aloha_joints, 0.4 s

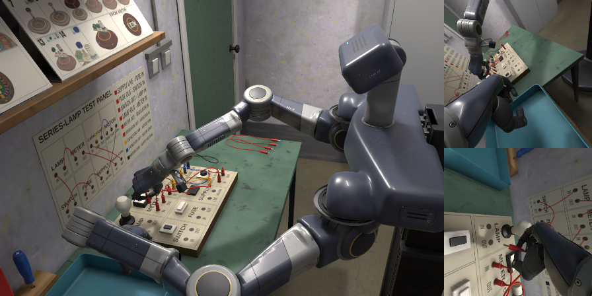R joints 11 96 -108 60 68 -46 17, 695 -44 114, 29 -34 -90, 77 64 0, 0, tips 17 36 105, 19 55 107, 7 45 63, -10 43 56, -22 41 51. L joints 43 87 -77 52 117 -95 -83, 554 260 162, 0 0 -100, 9 100 0, 15, tips 17 -26 106, 18 -67 108, 7 -44 74, -10 -40 66, -21 -39 60. Torso joints 573. Base. Camera 115 840 874, 29 -82 -50, -95 -30 -5
[0.757, 1.521, -1.343, 0.910, 2.039, -1.661, -1.449, 0.15, 0.017, -0.026, 0.106, 0.018, -0.067, 0.108, 0.007, -0.044, 0.074, -0.010, -0.040, 0.066, -0.021, -0.039, 0.060, 0.188, 1.671, -1.888, 1.051, 1.179, -0.795, 0.294, 0.00, 0.017, 0.036, 0.105, 0.019, 0.055, 0.107, 0.007, 0.045, 0.063, -0.010, 0.043, 0.056, -0.022, 0.041, 0.051, 0.573, 0.000, 0.000, 0.000]

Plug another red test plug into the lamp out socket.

[0.757, 1.521, -1.343, 0.910, 2.039, -1.661, -1.449, 0.15, 0.017, -0.026, 0.106, 0.018, -0.067, 0.108, 0.007, -0.044, 0.073, -0.010, -0.040, 0.066, -0.021, -0.039, 0.060, 0.212, 1.647, -2.000, 1.119, 0.931, -0.547, 0.192, 0.00, 0.020, 0.055, 0.093, 0.023, 0.036, 0.093, 0.007, 0.045, 0.063, -0.010, 0.044, 0.055, -0.021, 0.041, 0.051, 0.573, 0.000, 0.000, 0.000]
